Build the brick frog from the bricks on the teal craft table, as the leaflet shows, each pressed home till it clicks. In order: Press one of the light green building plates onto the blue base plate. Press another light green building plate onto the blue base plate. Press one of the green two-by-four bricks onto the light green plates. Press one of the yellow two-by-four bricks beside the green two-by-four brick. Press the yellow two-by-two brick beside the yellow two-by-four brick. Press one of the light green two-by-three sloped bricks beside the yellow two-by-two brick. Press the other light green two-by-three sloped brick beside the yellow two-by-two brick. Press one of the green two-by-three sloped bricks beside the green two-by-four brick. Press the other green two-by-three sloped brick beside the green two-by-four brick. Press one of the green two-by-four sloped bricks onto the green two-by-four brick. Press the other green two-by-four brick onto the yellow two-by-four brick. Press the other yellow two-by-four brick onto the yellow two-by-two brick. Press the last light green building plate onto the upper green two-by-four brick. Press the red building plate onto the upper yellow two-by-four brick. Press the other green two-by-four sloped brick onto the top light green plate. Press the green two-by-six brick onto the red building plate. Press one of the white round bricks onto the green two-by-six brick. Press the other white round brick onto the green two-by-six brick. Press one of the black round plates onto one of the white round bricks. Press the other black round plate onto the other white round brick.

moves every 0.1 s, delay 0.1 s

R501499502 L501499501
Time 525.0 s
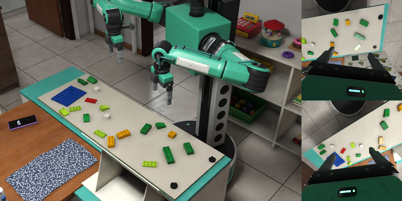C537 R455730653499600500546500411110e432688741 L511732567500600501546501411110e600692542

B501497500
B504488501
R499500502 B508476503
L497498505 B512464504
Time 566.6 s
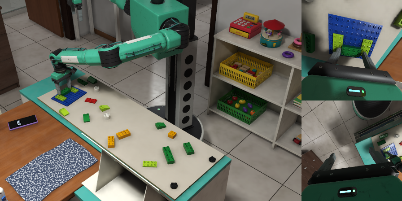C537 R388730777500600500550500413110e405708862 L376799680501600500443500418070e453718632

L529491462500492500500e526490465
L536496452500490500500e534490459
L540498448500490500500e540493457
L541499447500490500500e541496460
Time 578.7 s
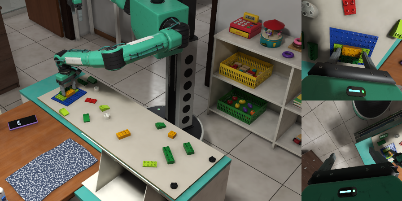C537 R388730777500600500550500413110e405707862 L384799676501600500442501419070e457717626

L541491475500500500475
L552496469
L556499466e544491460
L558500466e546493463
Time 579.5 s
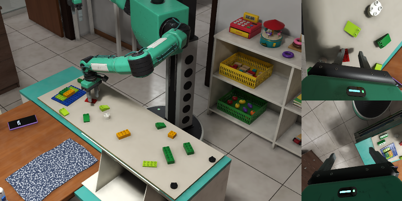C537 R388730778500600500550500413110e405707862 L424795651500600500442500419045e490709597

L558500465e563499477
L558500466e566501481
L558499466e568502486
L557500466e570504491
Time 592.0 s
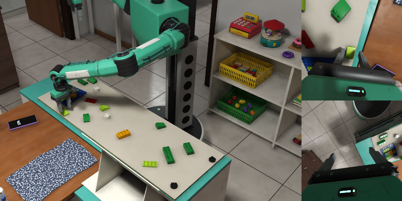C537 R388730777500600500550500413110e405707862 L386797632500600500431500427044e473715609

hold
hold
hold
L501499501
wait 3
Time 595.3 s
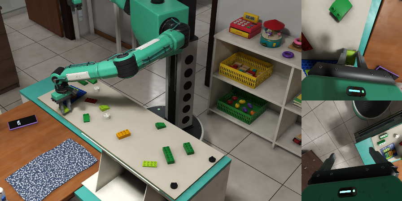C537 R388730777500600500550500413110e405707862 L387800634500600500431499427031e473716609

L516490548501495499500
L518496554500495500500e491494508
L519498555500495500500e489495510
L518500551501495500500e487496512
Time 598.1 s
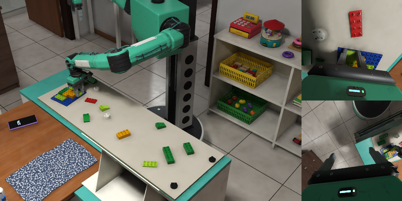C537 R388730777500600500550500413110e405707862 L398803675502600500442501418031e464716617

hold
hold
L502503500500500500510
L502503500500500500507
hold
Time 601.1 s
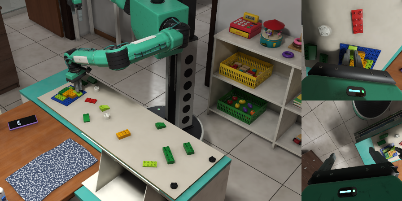C537 R388730777500600500550500413110e405707862 L398796676502600500443501418013e464712618

L531484481500476501500e525484478
L537492477500471501500
L540496475500468501500
L541499474500467500500
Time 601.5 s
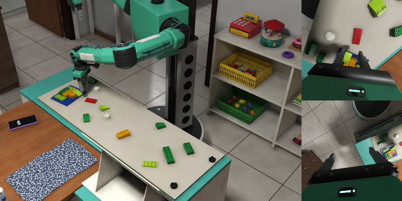C537 R388730777500600500550500413110e405708862 L409790669501600500472500404045e474705609

L541499474500467500500
L542500475500468500500e539494477
L542501474499468501500
L538504476499470501500
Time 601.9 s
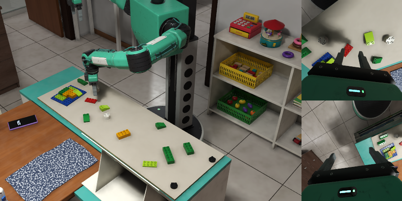C537 R388730777500600500550500413110e405707862 L426790658500600501519501402045e490703598

L533509480500474500500
L524514486500481500500
L514518492500490500500
L505515497500496500500
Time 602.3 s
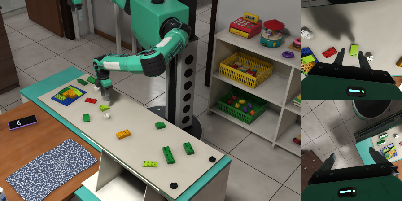C537 R388730777500600500550500413110e405707862 L439793649500600500553500415045e504705591

L501507499
hold
hold
hold
hold
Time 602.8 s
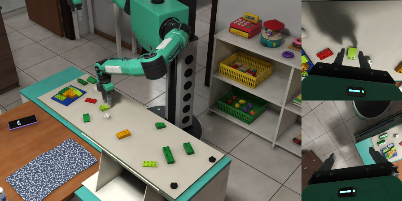C537 R388730777500600500550500413110e405707862 L440797649500600500556500417045e505707591

hold
L502502498
L503506497
L503513497e497504501
L501517499
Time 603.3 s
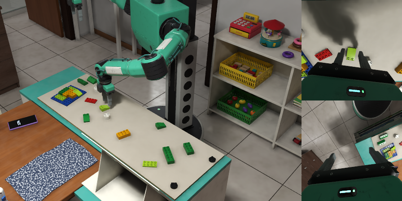C537 R388730777500600500550500413110e405707862 L440798648500600500556500417045e505708590

L500515500
L501511500
L502506500
hold
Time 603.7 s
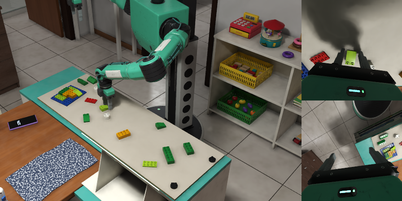C537 R388730777500600500550500413110e405707862 L440805648500600500556500417045e503710591

hold
L501499500500500500460
L501499500500500500460
L500499500500500500460
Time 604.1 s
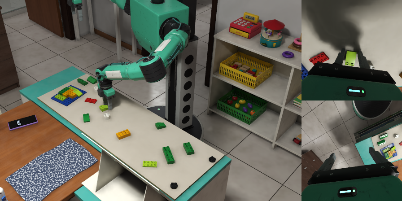C537 R388730777500600500550500413110e405707862 L440805648500600500556500417032e503711591

L500499500500500500490
L501499500500500500490
L502499500500500500490
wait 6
L500490500
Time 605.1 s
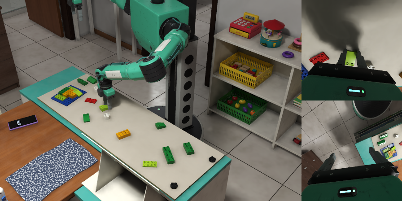C537 R388730777500600500550500413110e405707862 L440805648500600500556500417031e503711591

L497481501500502500500
L487476504500510500500
L475479507500518500500
L462485509500526500500e470492513
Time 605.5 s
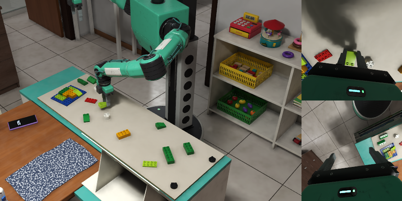C537 R388730777500600500550500413110e405707862 L439800648500600500554500416031e503708591

L455492511500531500500e462497518
L452496512500534500500e461501520
L452499512500534500500e461506522
L451499512500534501500e463507523
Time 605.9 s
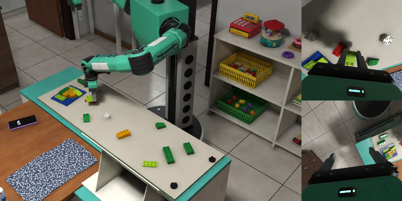C537 R388730777500600500550500413110e405707862 L420795653500600500512500401031e488706598

L452499512501534501500e465508524
L455499512501533501500
L459499510500529501500
L470502507500522501500
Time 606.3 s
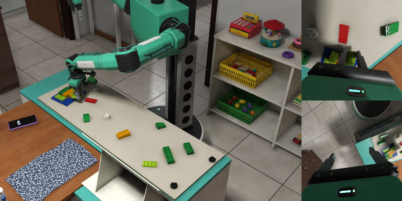C537 R388730777500600500550500413110e405707862 L400795658500600501463501407031e473709608

L480503505500515501500
L491502502500508501500
hold
L501500499
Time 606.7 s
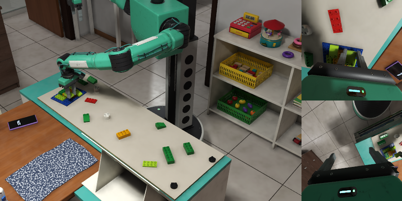C537 R388730777500600500550500413110e405707862 L390796661500600501442501418031e467713614

hold
hold
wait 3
L501502500
L501506499499500499500
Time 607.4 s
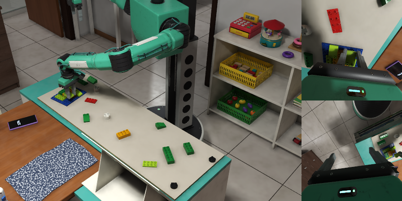C537 R388730777500600500550500413110e405707862 L390796661500600501442501418031e467713614

L501510500
L501511501
L501511502e496505504
L501509502
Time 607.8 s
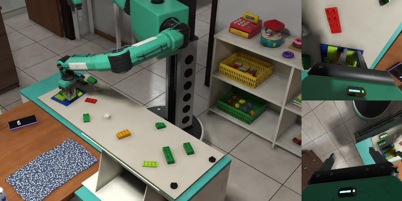C537 R388730777500600500550500413110e405707862 L390800661501600500442501418031e466715615

L501505502
L501503502
L501504501
L501506500
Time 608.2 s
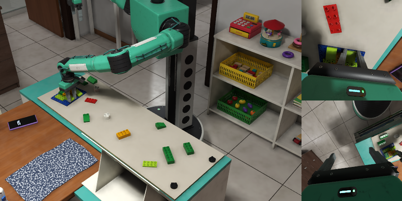C537 R388730777500600500550500413110e405707862 L390803662500600500442500418031e465716616

L501505500
L501503500
hold
hold
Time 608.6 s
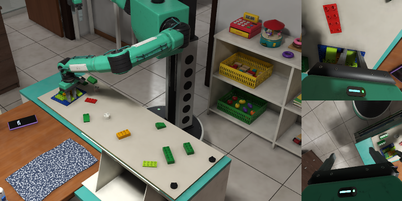C537 R388730777500600500550500413110e405707862 L389803662500600500442500418031e465716616

hold
L501502500500500500510
L501502500500500500507
hold
hold
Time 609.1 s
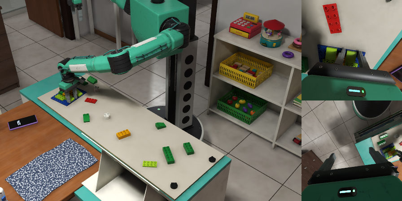C537 R388730777500600500550500413110e405707862 L389804662500600500442500418040e465717616

L501497499
L501492499
L501486500
L501484500
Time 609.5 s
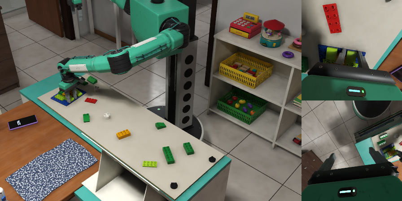C537 R388730777500600500550500413110e405707862 L389803662500600500442501418038e465716616

L499487500500500500475
L495493502
L493499503
L496504502
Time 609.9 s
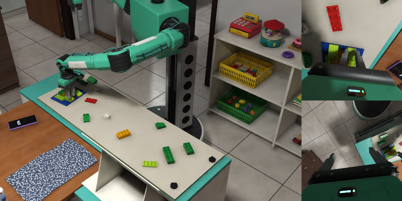C537 R388730777500600500550500413110e405707862 L388798662500600500442500418013e465714616

L500510500
L502516500e496509503
L501515500e496507504
L501512500
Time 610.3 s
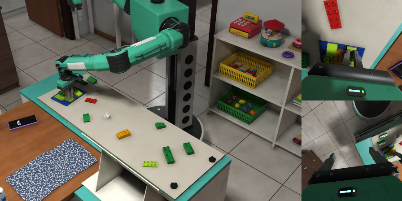C537 R388730778500600500550500413110e405707862 L387801663500600500442501418013e464716618

L501509500
L502503499
L502500499
hold
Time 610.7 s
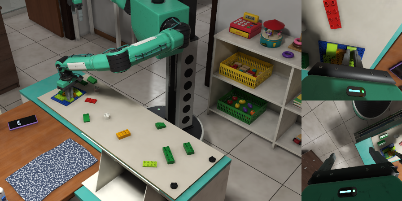C537 R388730777500600500550500413110e405707862 L387801663500600501442501418013e463716618

hold
hold
L501500500
L501495500
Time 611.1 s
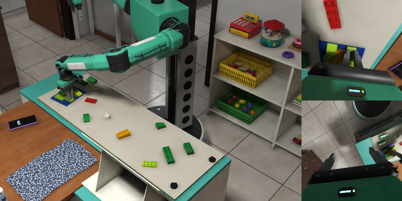C537 R388730778500600500550500413110e405707862 L387801663500600500442500418013e463716618

L502487500
L504478497500501500500
L507472492500504500500
L514473482500511500525e515484486
